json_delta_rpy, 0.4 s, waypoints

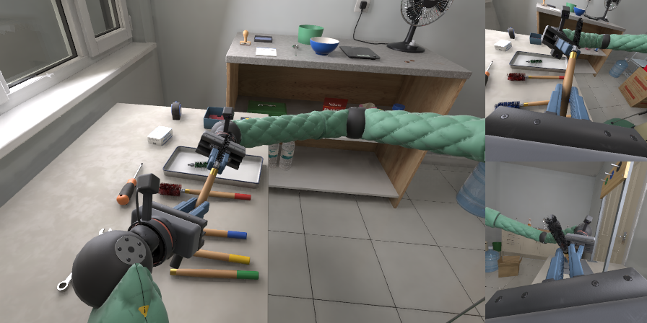R 810 -122 235, -15 96 23, 93 6 36, 11. L 822 -35 198, -17 -92 -37, -98 18 0, 16. Camera 680 308 577, 14 -79 -59, -98 -20 4

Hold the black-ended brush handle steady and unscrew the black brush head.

{"right": {"position": {"x": 5.6, "y": 4.3, "z": 6.5}, "rotation": {"roll": -22.9, "pitch": -37.9, "yaw": 37.8}, "grip": 0.00}, "left": {"position": {"x": -0.6, "y": -0.3, "z": 0.1}, "rotation": {"roll": -0.1, "pitch": 0.0, "yaw": -0.5}, "grip": 0.00}}
